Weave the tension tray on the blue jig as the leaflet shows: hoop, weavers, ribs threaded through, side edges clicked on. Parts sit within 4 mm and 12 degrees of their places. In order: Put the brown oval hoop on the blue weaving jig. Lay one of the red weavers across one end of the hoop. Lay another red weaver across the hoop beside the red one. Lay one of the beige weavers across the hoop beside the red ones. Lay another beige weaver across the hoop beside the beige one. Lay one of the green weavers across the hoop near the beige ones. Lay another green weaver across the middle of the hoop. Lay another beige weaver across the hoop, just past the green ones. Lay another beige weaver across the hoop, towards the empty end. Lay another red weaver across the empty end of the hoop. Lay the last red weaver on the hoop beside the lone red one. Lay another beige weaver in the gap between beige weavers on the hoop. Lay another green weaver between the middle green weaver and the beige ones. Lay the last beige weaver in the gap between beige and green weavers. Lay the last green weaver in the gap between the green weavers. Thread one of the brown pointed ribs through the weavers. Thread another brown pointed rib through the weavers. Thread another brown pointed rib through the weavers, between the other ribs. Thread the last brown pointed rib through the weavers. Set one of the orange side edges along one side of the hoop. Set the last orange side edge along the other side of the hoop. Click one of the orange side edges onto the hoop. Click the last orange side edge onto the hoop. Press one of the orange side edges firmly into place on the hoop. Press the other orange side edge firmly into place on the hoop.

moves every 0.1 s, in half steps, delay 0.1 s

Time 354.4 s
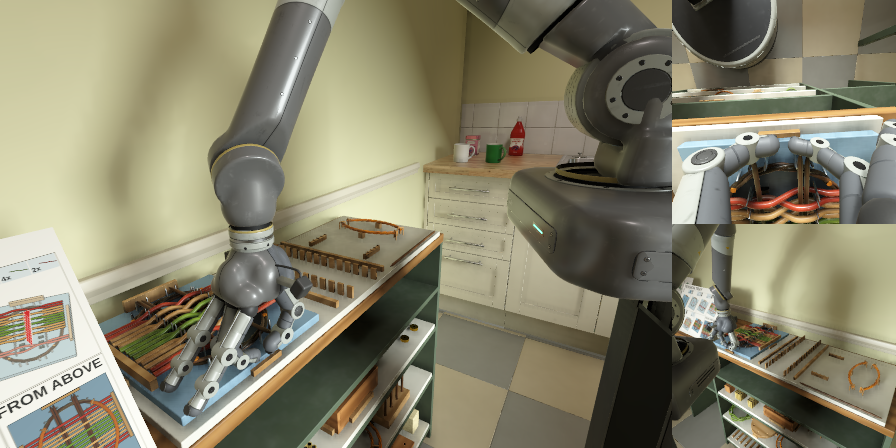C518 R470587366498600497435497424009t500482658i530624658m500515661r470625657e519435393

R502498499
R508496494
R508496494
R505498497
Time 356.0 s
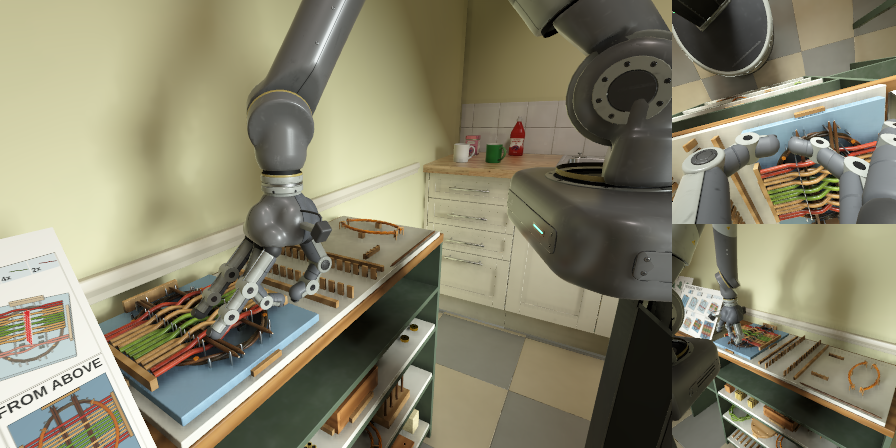C518 R481572380496600498419495442009t500482658i530624658m500515661r470625657e538421397

R560500587500538500500
R560500587500540500500
R561500585500540500500
R561500585500538500500
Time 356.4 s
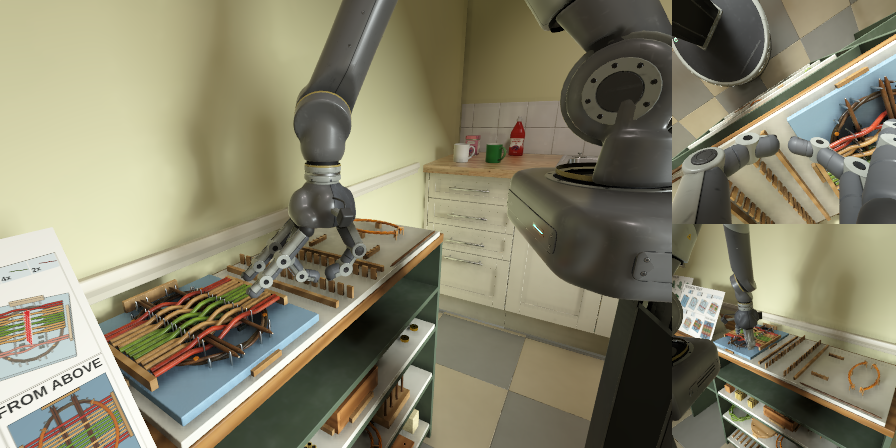C518 R494572400495600498405495469009t500482658i530624658m500515661r470625657e548417402

R560500587500538500500
R557500587500538500500
R559500586500540500500
R561500585501540502500
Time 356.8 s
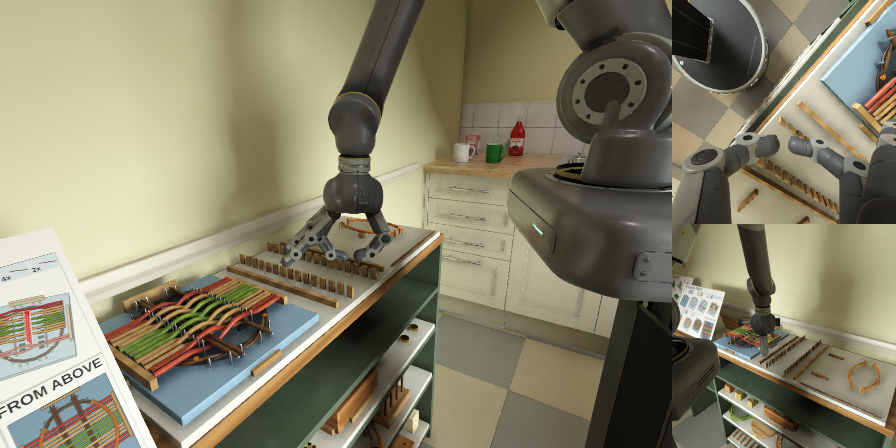C518 R508572419494600500400494498009t500482658i530624658m500515661r470625657e557416407

R560498587501540502500
R559498586500538500500
R560500587502538499500
R559504586503538500500
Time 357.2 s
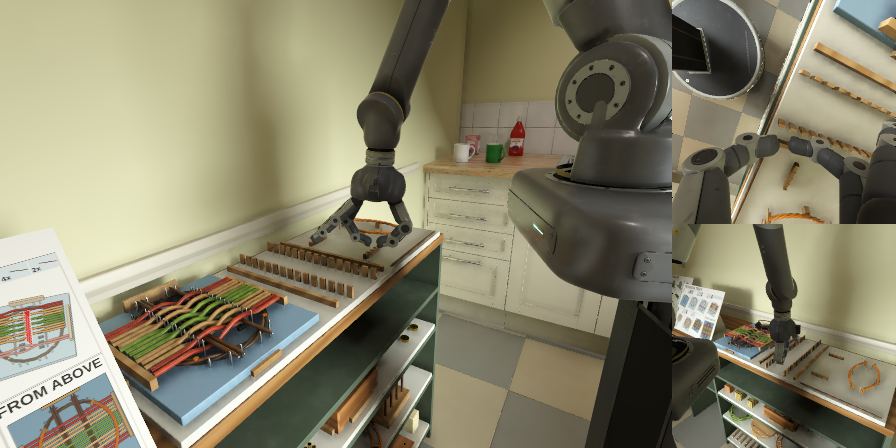C518 R519571436493600501403493525009t500482658i530624658m500515661r470625657e566416412

R554512579503536500500
R546526568500532500500
R531546544500520500500
R515558521502508499500
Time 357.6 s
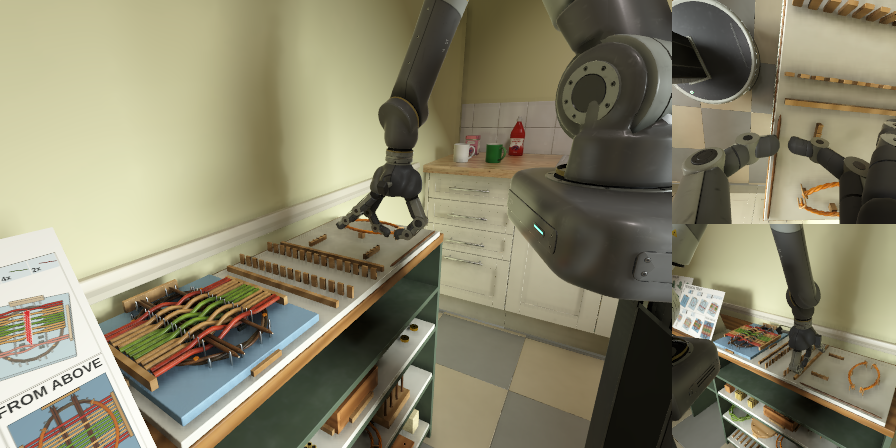C518 R532574454493600504414492551009t500482658i530624658m500515661r470625657e570419419

R503552505
R499536498503500500500
R500518500
hold
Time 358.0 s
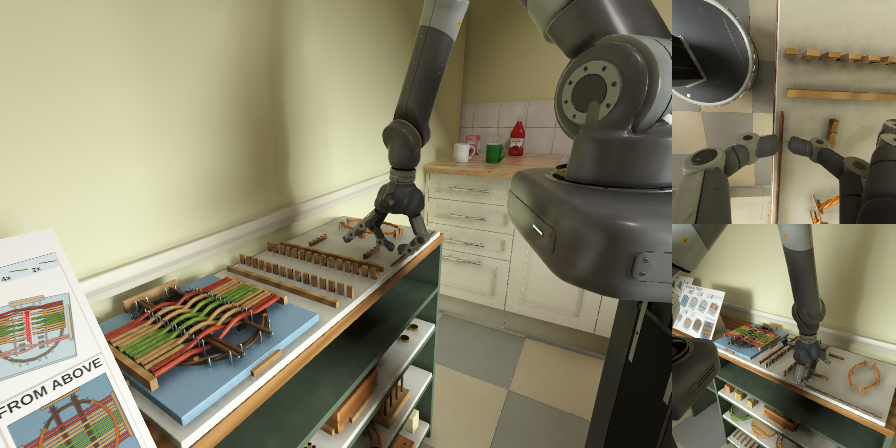C518 R535586458494600504418492557009t500482658i530624658m500515661r470625657e566426427

hold
hold
hold
R500512497
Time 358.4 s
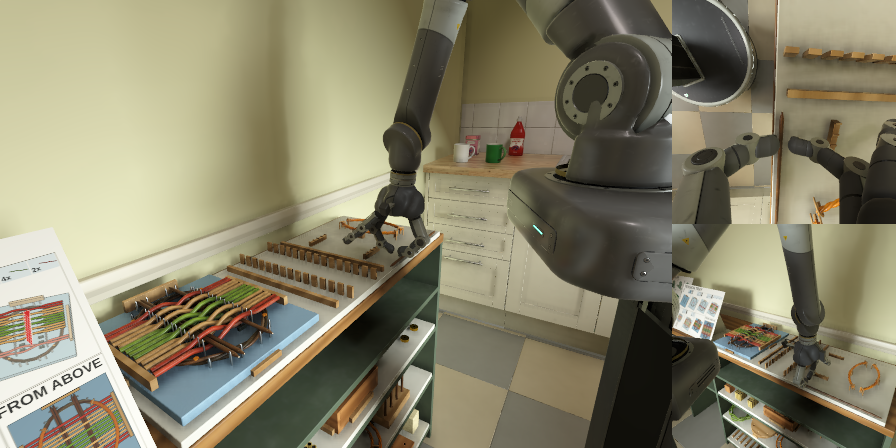C518 R535586458493600505418492556009t500482658i530624658m500515661r470625657e565426427

R500524497
R500528497
R499524498
R499514498
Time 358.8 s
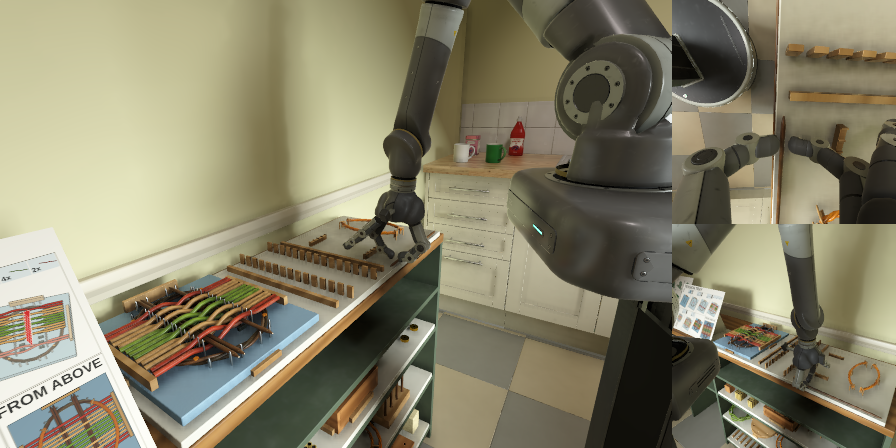C518 R535590458493600505418492556009t500482658i530624658m500515661r470625657e563429429

R500504500
R500500500500500500500
hold
R500500500t500504500m500495500
Rt500505500m500494500
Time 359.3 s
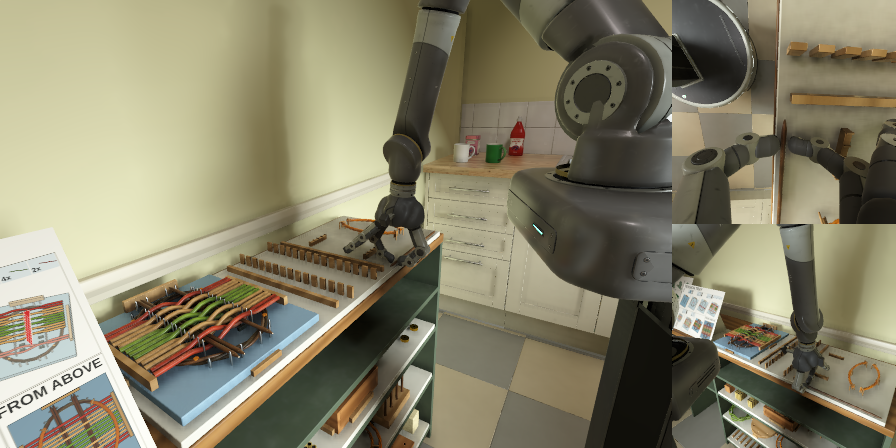C518 R535592458494600504418492557009t500482658i530624658m500515661r470625657e562430430

hold
Rt500504500m500495500
Rt500500499m500497498
Rt500502498i500499501m500494496r500498502
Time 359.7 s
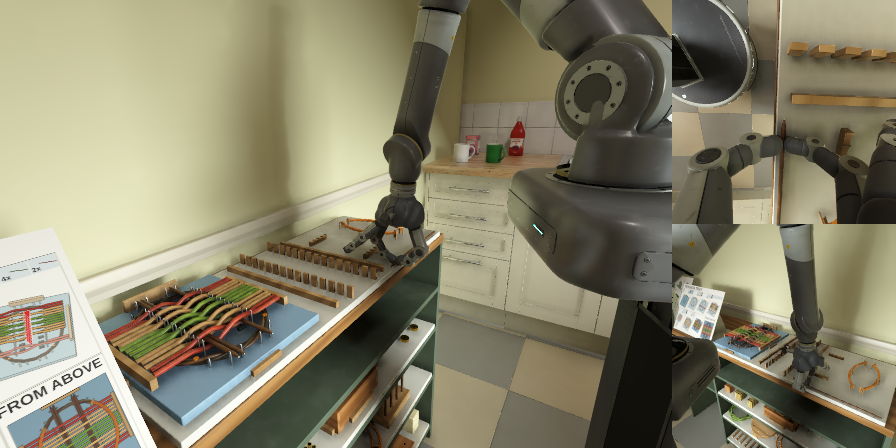C518 R535592458494600505418492557000t500486658i530624658m500510661r470625657e562430430

Ri500497502r500496504
Rt500503498i500496503m500494497r500495504
R500498500t500504498i500496503r500495504
R500488500i500492506m500493497r500495504
R500476500t500505497i500492506m500492496r500493505
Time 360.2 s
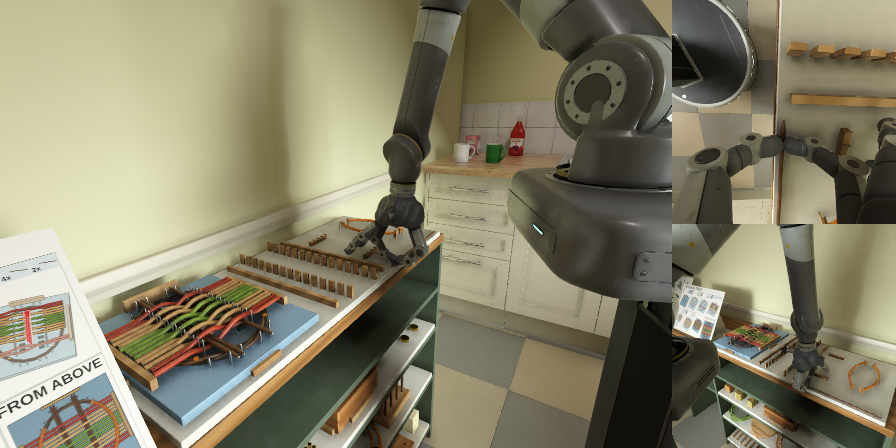C518 R535592458494600504418492557000t500486658i530620661m500509660r470619662e562430430

R500460500i500492506r500493505
R500448497t500506497i500493505m500491495r500493505
R497440492500496500500i500494504m500490495r500493505e537462466
R491438484500488500500
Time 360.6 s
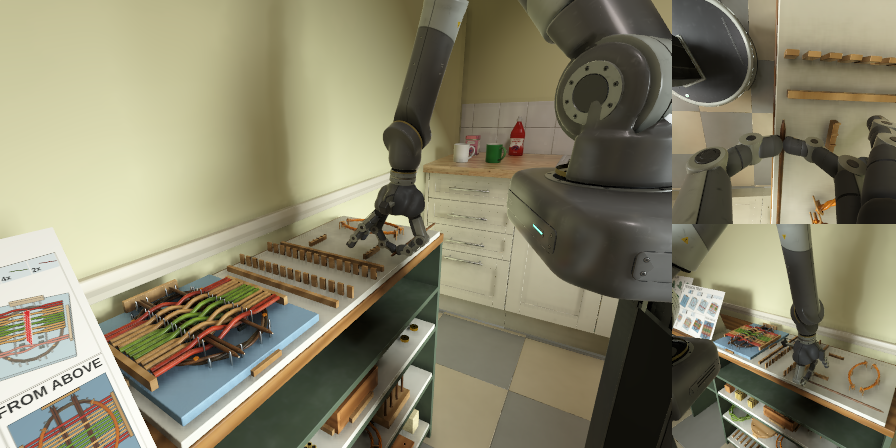C518 R535585458493600505418492557000t500486658i530611667m500509660r470613666e566424425

R476452460500470500500t500508496i500496502m500489494r500495503
R461472432498452501500t500508495i500496502m500488492
R451488417500440503500t500509495i500495503m500487492r500496502
R450496413500436503500i500494503m500486492r500495502
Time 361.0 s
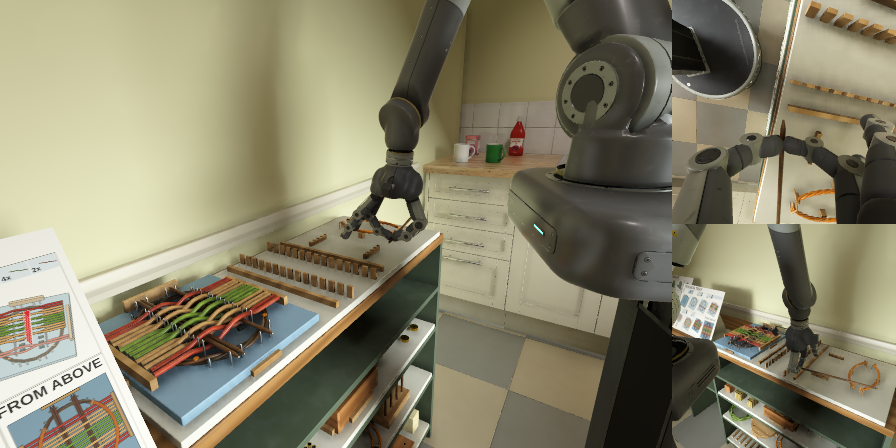C518 R530573449492600503408491537000t500486658i530604672m500509661r470605671e571417417

R449500408500434503500i500494503r500495503
R449500408500434503500i500495502r500494503
R447500410500436503500i500496502m500486491r500495502
R447502410497436502500
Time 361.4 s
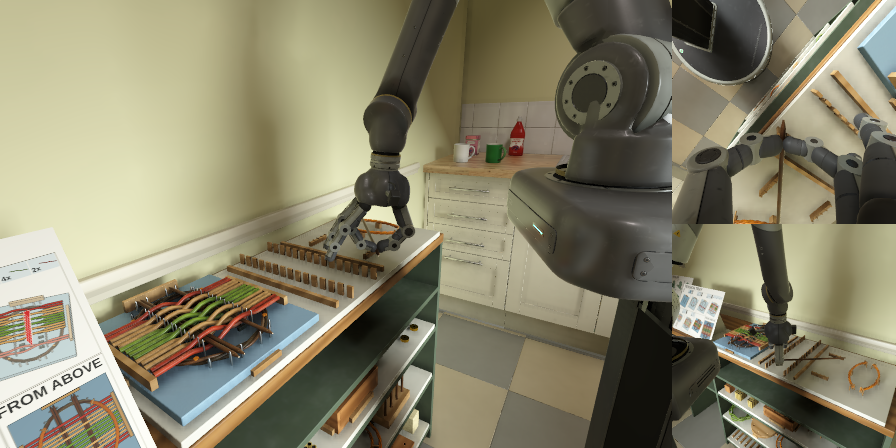C518 R520573431490599500401490494000t500486658i530599675m500509661r470600674e568416413

R448502410497436502500i500498501r500497501
R450500410497436502500
R458500404498442501500
R469502402500450500500
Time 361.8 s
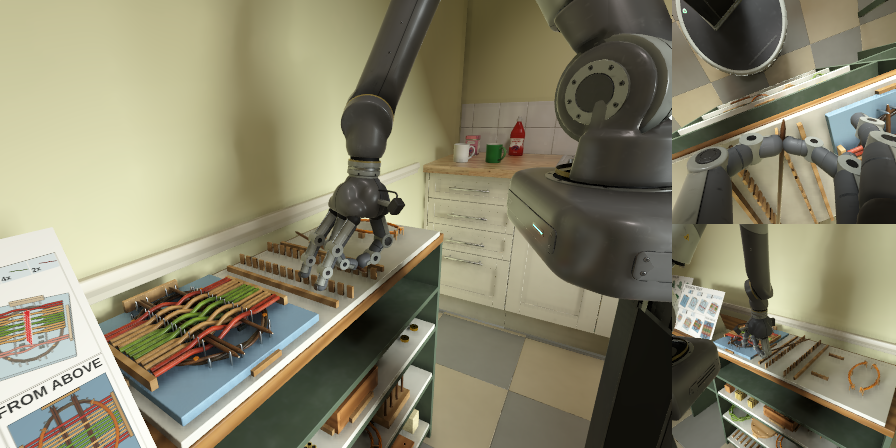C518 R508573411490599494416488447000t500486658i530596676m500509661r470595676e561417413

R485504397502464499500
R501504396503476498500e458492449
R516504395507486495500e462492446
R523504398508492494500e464496447
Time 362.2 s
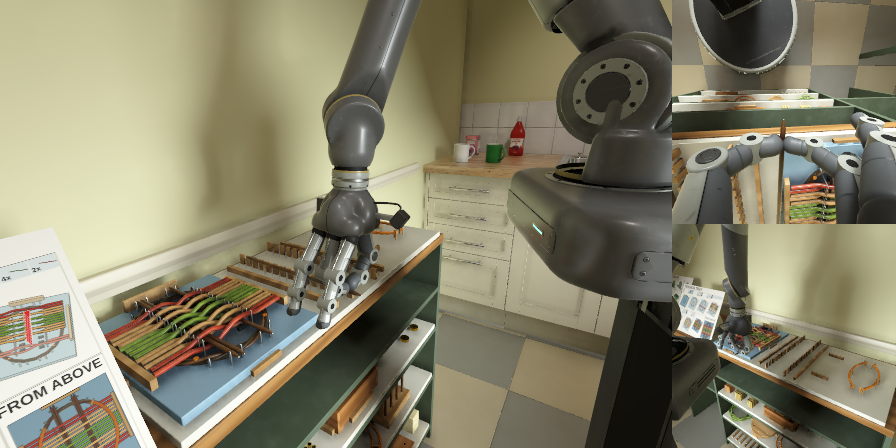C518 R503574386494600492440490420000t500486658i530595676m500509661r470595676e551417404

R527506404507496495500e465496441
R528506409507500495500
R527504411505502494500
R527504411505500494500
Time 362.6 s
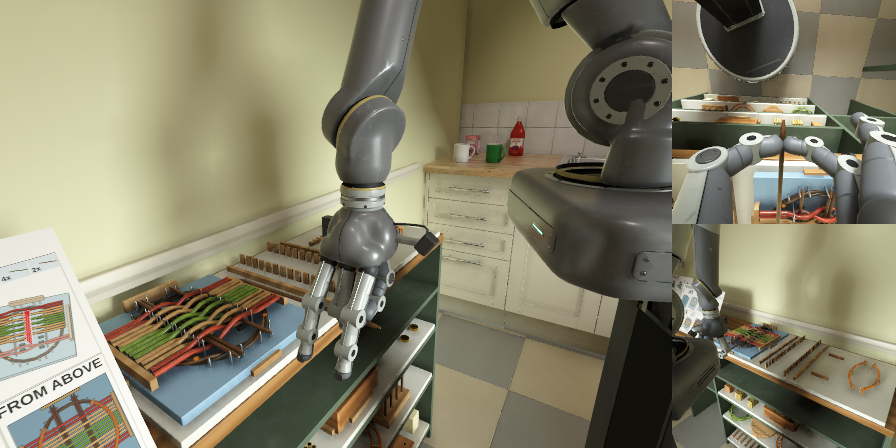C518 R508575367498600498443497418000t500486658i530595676m500509661r470595676e543416390

R526508420507500495500
R523512432507500495500
R513520456
R504526482
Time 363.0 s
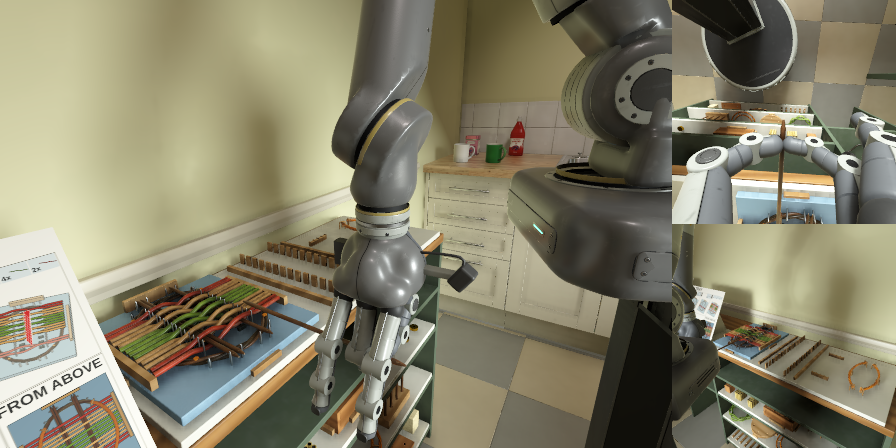C518 R515576347502600504443505418000t500486658i530595676m500509661r470595676e537417376

R502518496
R502506499500500500500
hold
hold
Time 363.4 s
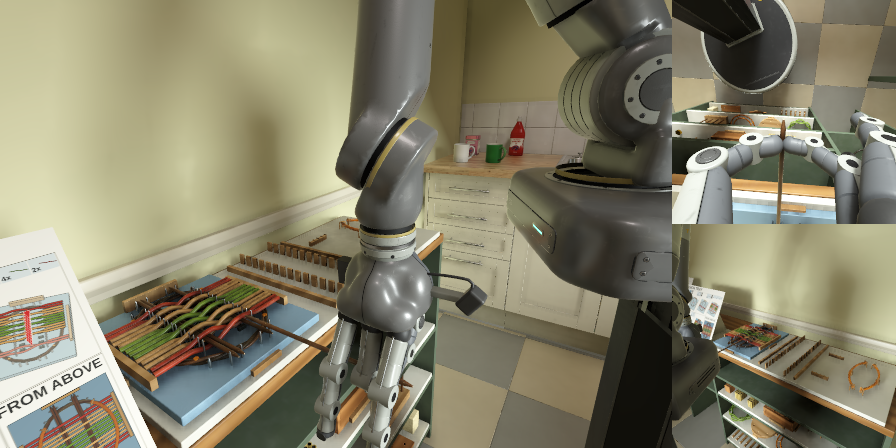C518 R516580344503600504443505418000t500486658i530595676m500509661r470595676e533419372

R498510501
R498520501
R498522501
R495518503
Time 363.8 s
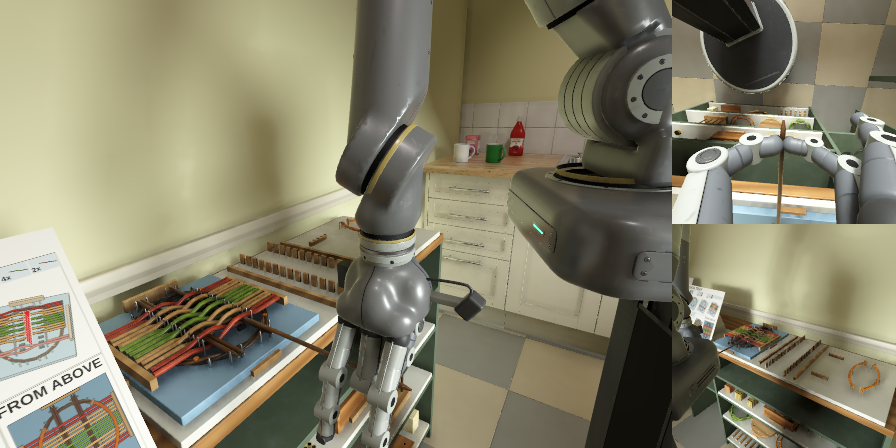C518 R515582344503600504443505418000t500486658i530595676m500509661r470595676e531421371

R490510507
R487504512
R483500514
R482500513
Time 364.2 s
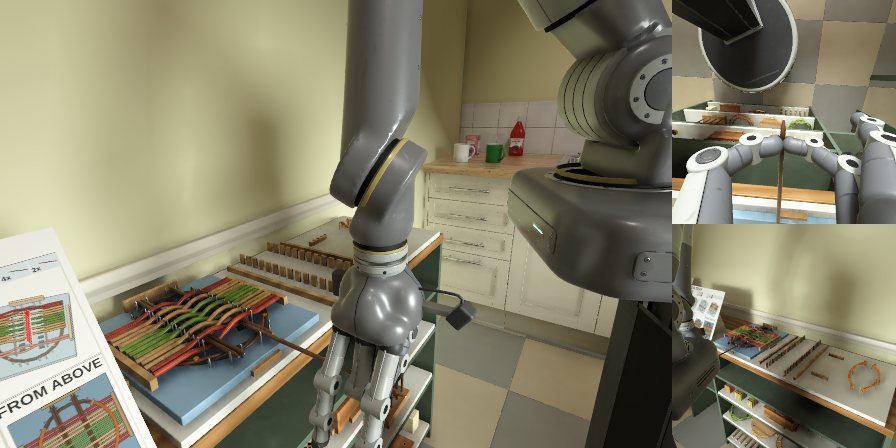C518 R513585346503600504443505418000t500486658i530595676m500509661r470595676e528423371

R481500511
R480500514498500501500
R476498517493500505500
R472498523490500507500
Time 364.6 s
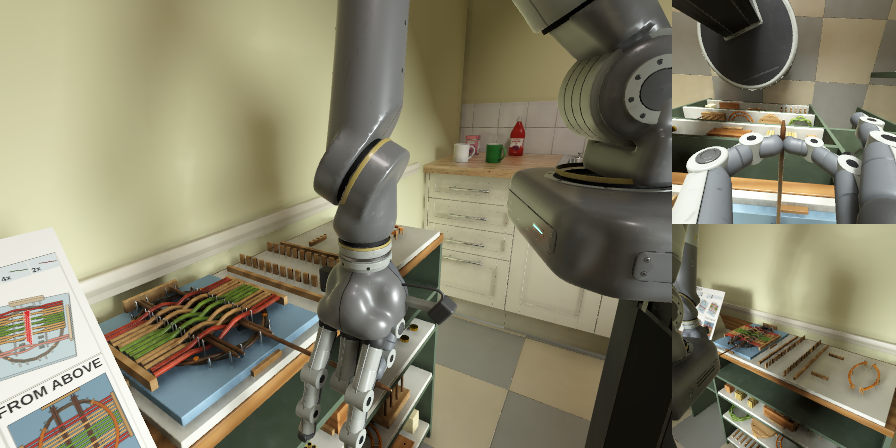C518 R509585349503600504443505418000t500486658i530595676m500509661r470595676e527423374

R469500525489500508500
R466500524487500509500
R466500524487500509500
R469500525489500508500
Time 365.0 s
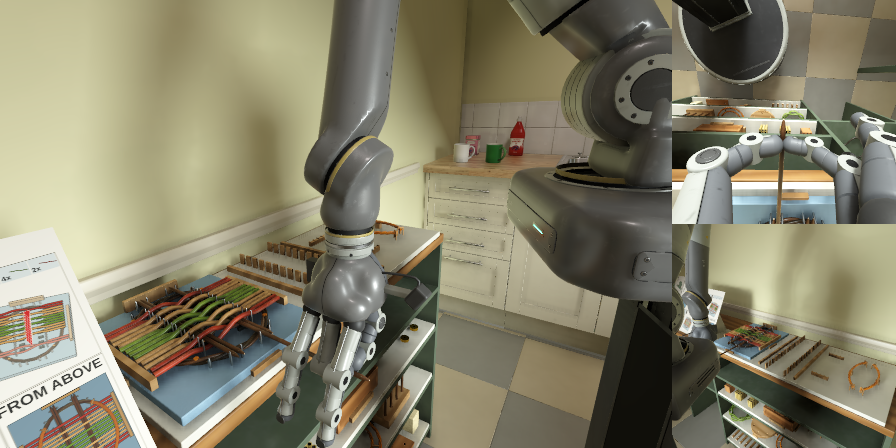C518 R503585353498600497443496418000t500486658i530595676m500509661r470595676e529424382

R469500525492500506500
R464500526495500503500
R461500525
R464500526
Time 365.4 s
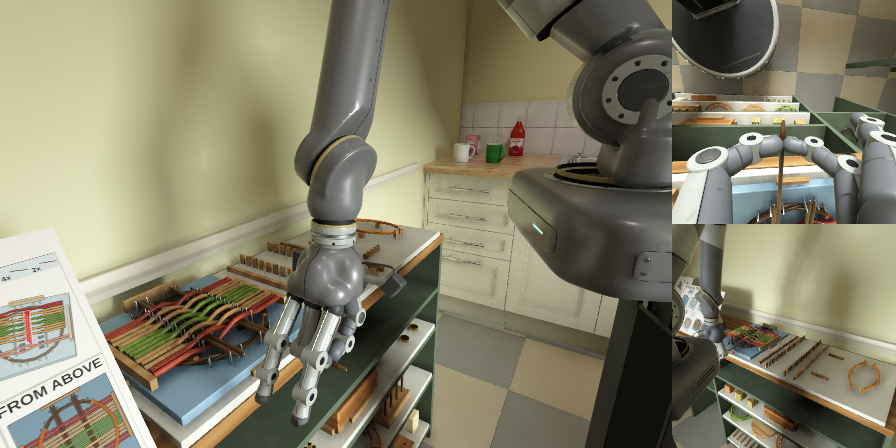C518 R495585359492599489444487419000t500486658i530595676m500509661r470595676e529426393

R464500526
R464500526
R463500524
R464500526
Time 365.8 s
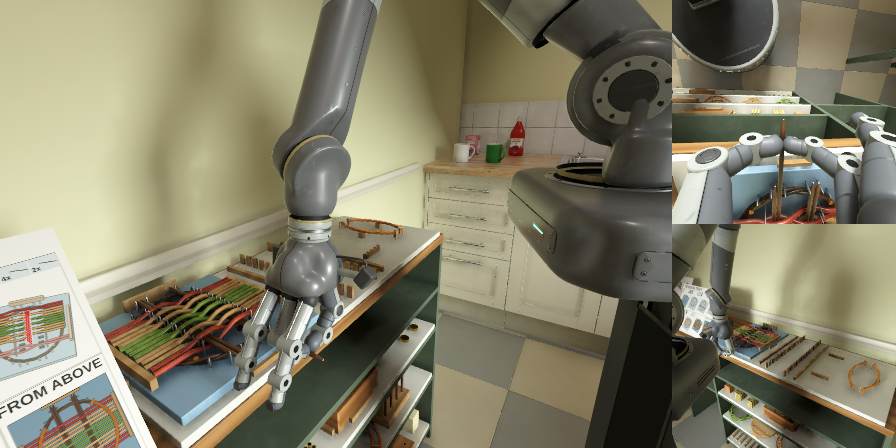C518 R488585364492599489444486419000t500486658i530595676m500509661r470595676e529430401

R464500526
R466500524
R469500522
R473500517
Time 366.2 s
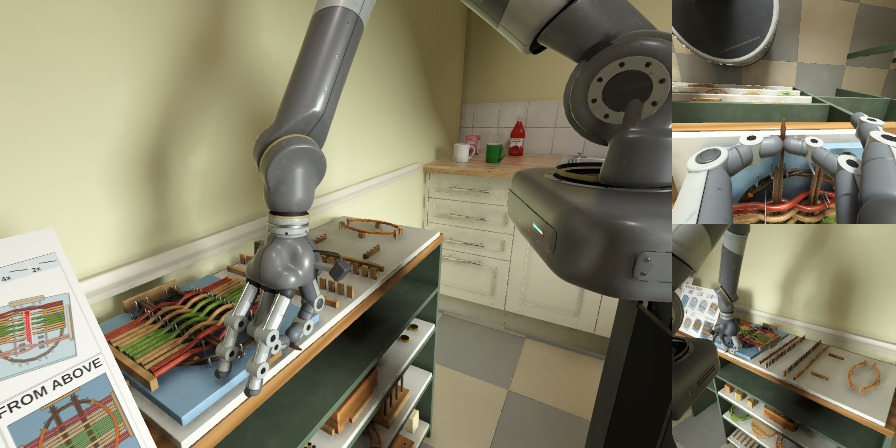C518 R479585370492599489444486419000t500486658i530595676m500509661r470595676e529434408

R485500510
hold
R500500500
hold
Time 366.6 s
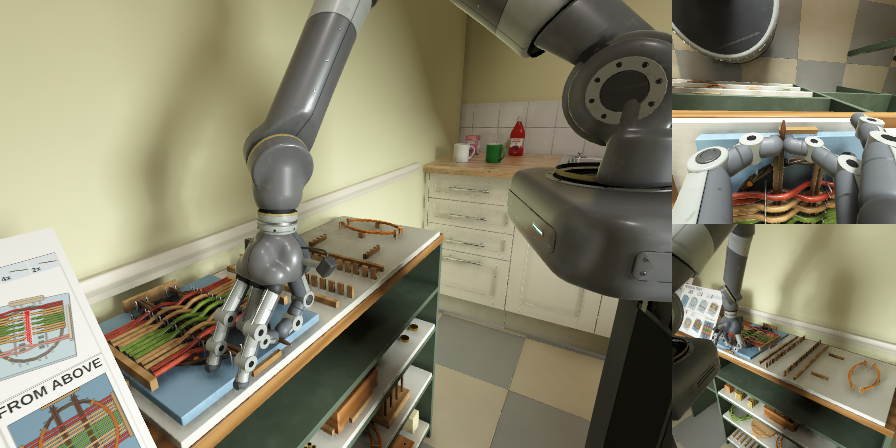C518 R475585373492599489444486419000t500486658i530595676m500509661r470595676e529436410

Rt500507496m500489494
Rt500502499m500496498
Rt500499500m500501500
Rt500498500m500502500
Rt500496500m500504500
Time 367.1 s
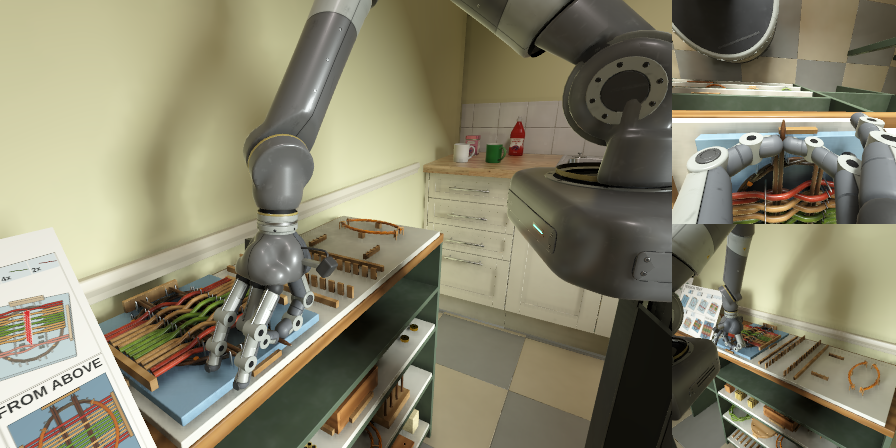C518 R475585373492599489444486419000t500486658i530595676m500509661r470595676e528435410

Rt500495500m500505500
Rt500497500i500514492m500506500r500514493
Ri500519489m500504499r500520489
Ri500520488m500502499r500522486
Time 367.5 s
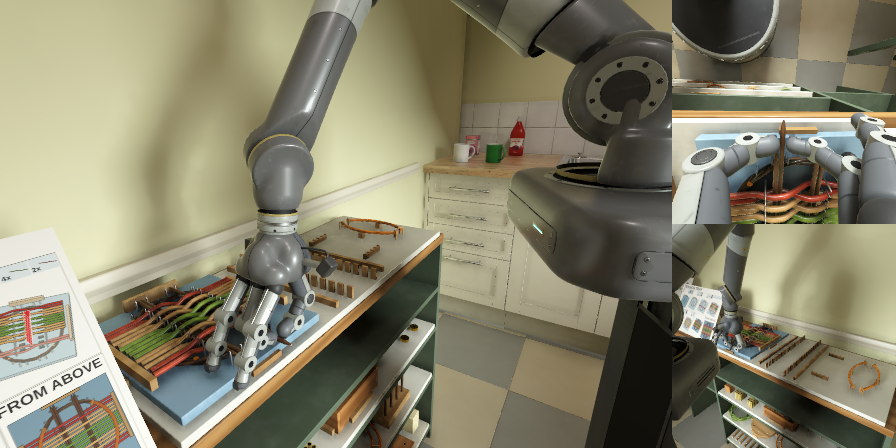C518 R475585373492599489444486419008t500482658i530598675m500514661r470597675e528435410

Ri500516489r500516489
Rt500501500i500511491r500511491
Ri500507494
R500498500r500503497
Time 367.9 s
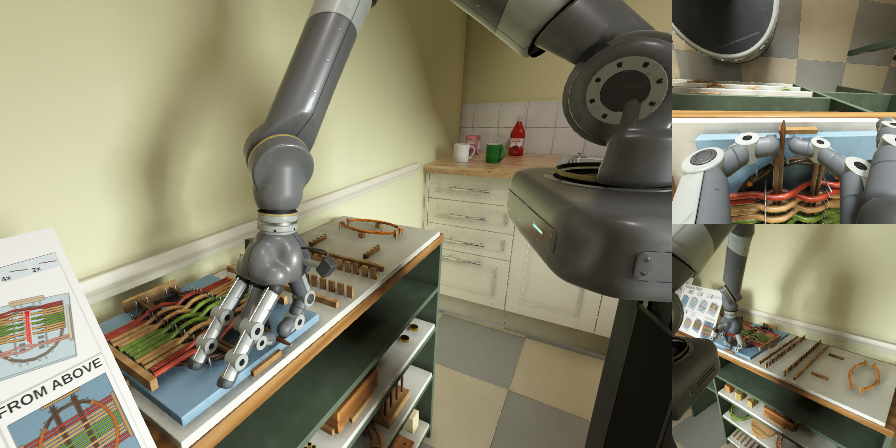C518 R475585373492599489444486419010t500482658i530620661m500516660r470621660e528435410

R505490497r500502498
R511484492i500501499
R528488480
R541498471
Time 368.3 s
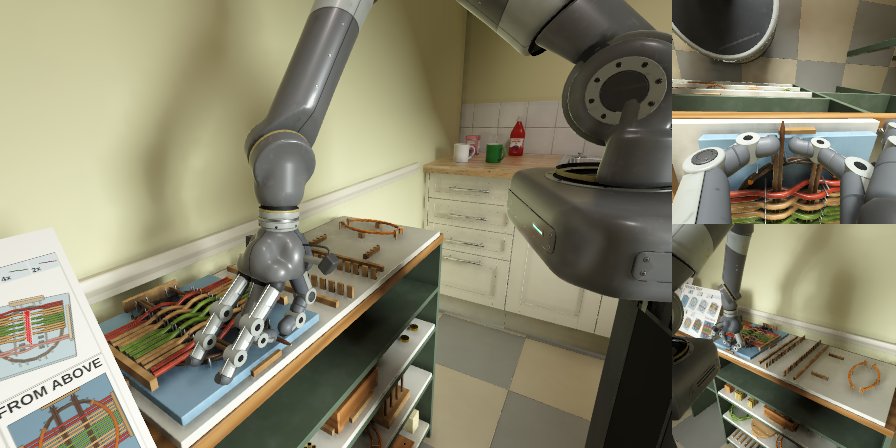C518 R476583372492599489444486419010t500483658i530624657m500516660r470624657e530434409

R539504465
R528510463
R508516463
R491518470
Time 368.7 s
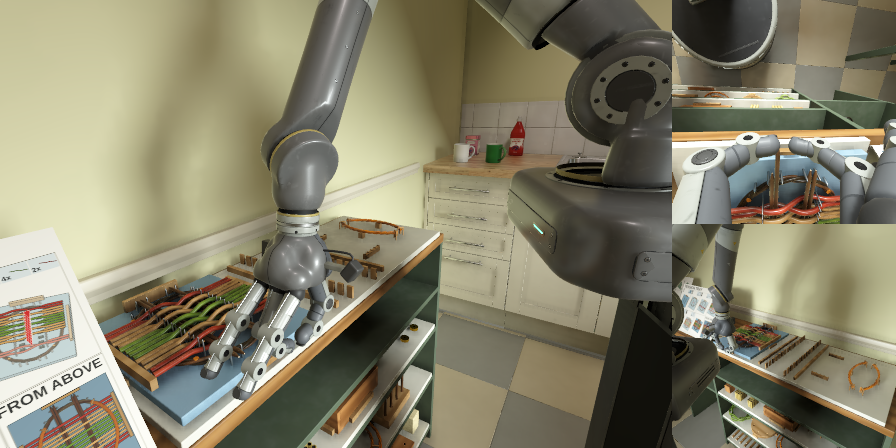C518 R484584365492599489444486419010t500483658i530624657m500516660r470624657e529430402

R482512488
R477504506
R479500515
R477500516
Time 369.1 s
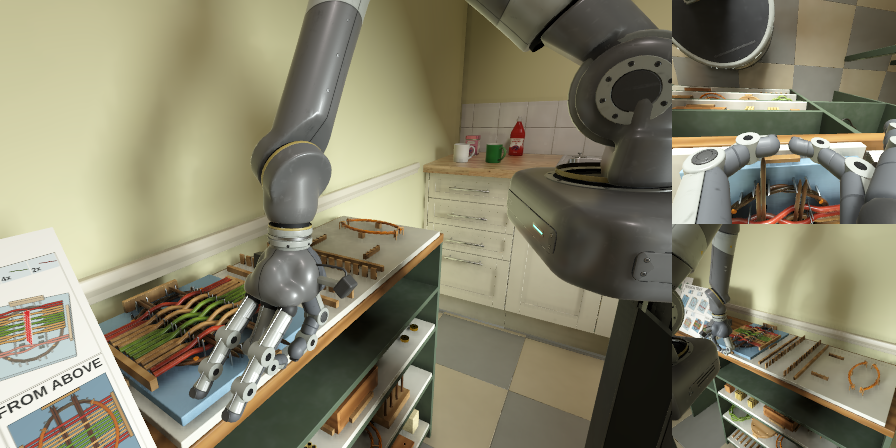C518 R481587361492599489444487419010t500483658i530624657m500516660r470624657e525433400

R476500517
R476500517
R477500516
R477500516
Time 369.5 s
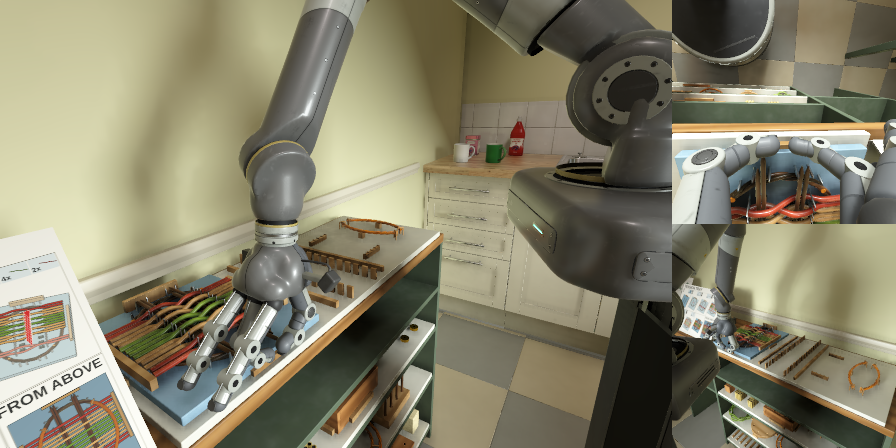C518 R475587365492599489444486418010t500483658i530624657m500516660r470624657e525435404

R482500513
R485500510
R492500506
R498498501
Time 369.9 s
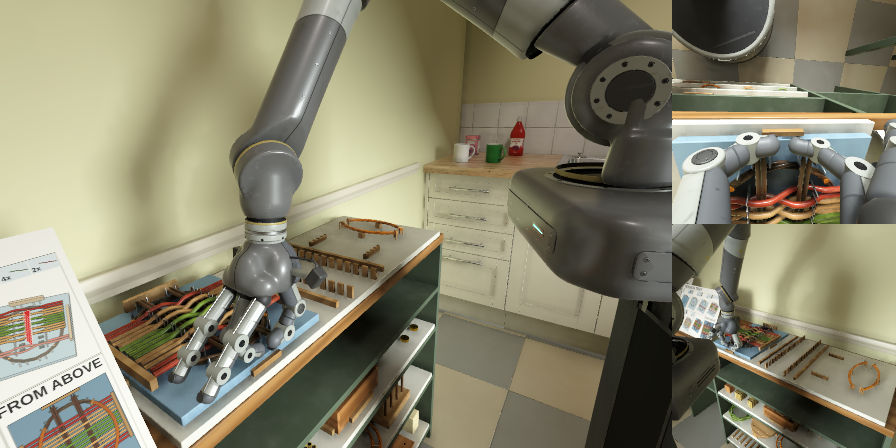C518 R471587368492599489444486419010t500483658i530624657m500516660r470624657e524437407

R505496497
R510496493
R508498494
hold
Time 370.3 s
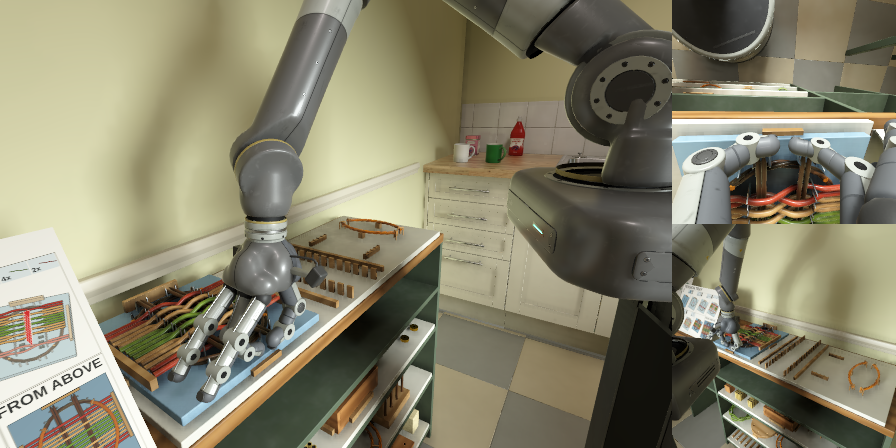C518 R472586368492599489444486419010t500483658i530624657m500516660r470624657e525437406

hold
R500500500
R500498500t500499500
R500486500e511498512
R500472500e519490513
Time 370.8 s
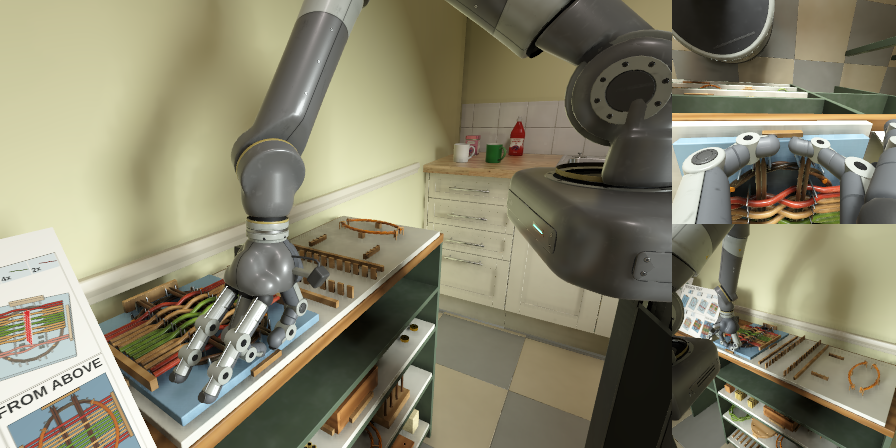C518 R472586367492599489444486419010t500483658i530624657m500516660r470624657e525436406

R501458502e527478507
R501446504500504500500
R510446525500516500500
R519454550499528498500
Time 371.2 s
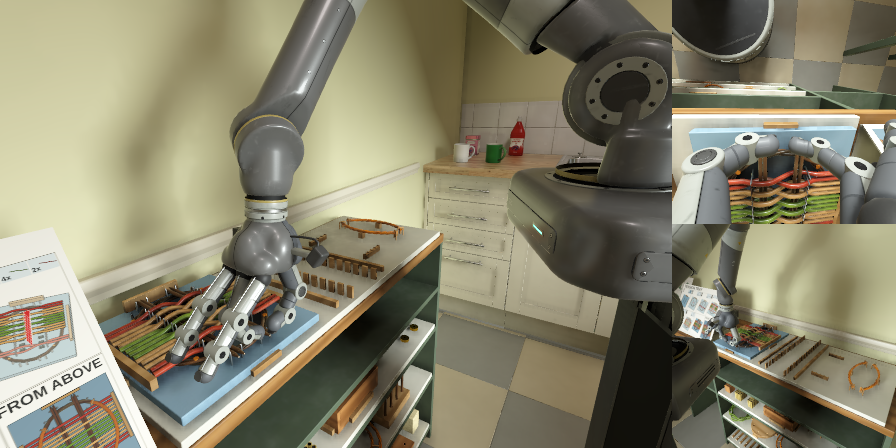C518 R472577368492599489443486419010t500482658i530624657m500516660r470624657e531432408

R528472573497540500500
R532490585498548501500
R535498590500552500500
R536500595500554497500
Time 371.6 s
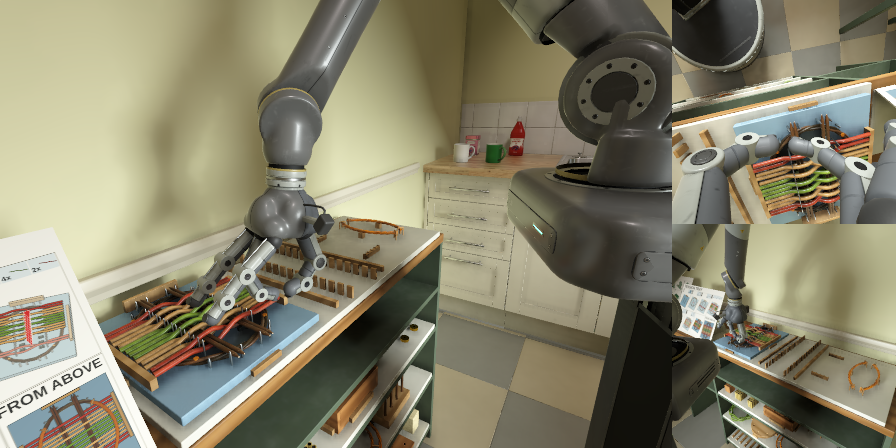C518 R477570380489599490425486435011t500482658i530624657m500516660r470624657e543424410

R537500599500554497500
R537500599500554500500
R538502594500554500500
R536500595502554499500
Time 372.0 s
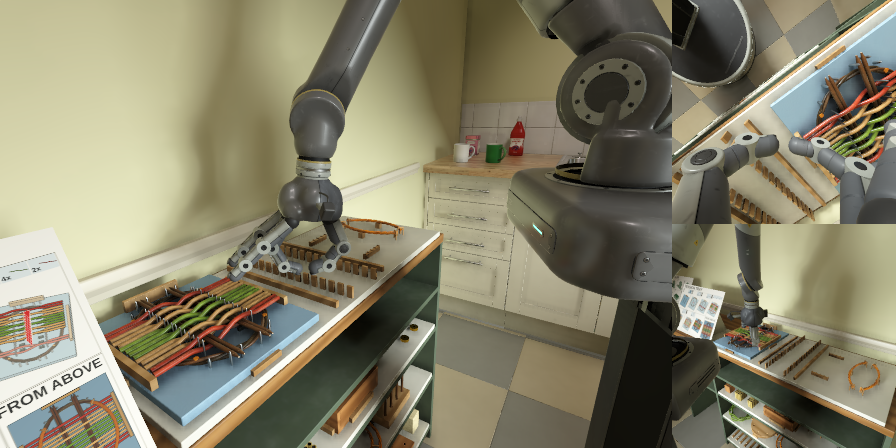C518 R486570404486599496404486476011t500482658i530624657m500516660r470624657e551421411

R534500596502554499500e523494508
R536500598502554499500e521498512
R537500596502554499500e517500510
R536500595502554499500e513500511
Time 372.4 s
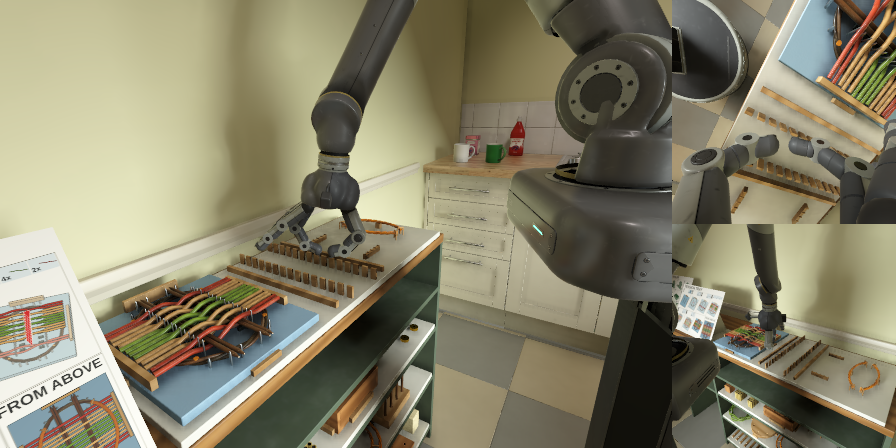C518 R494571426487599502403486518011t500482658i530624657m500516660r470624657e557420414

R534500596502554499500
R537500596500554500500
R537500596501554502500
R536500595502554499500
